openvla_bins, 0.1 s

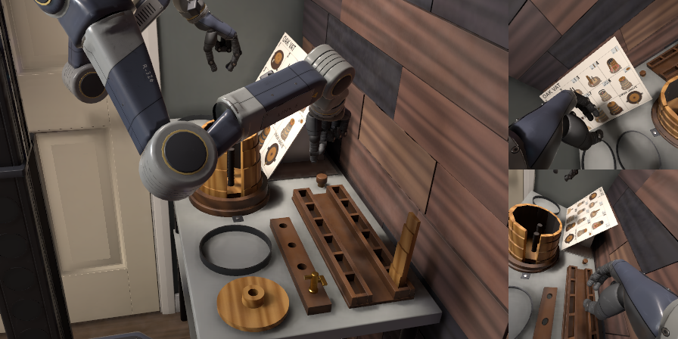R 123 -36 1066, -4 86 50, 25 -48 84, 24, tips 15 27 124, 24 66 126, 6 66 125, -10 40 66, -21 39 60. L -82 -265 1366, -2 87 50, -95 14 -28, 24, tips 15 -27 125, 24 -66 126, 6 -66 125, -10 -40 66, -22 -39 60. Base. Camera 703, 3 -87 -50

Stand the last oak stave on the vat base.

137 132 121 129 140 136 64 128 128 128 128 128 128 128 128 128 128 128 128 128 128 128 128 128 128 128 128 128 65 128 128 128 128 128 128 128 128 128 128 128 128 128 128 128 128 128 128
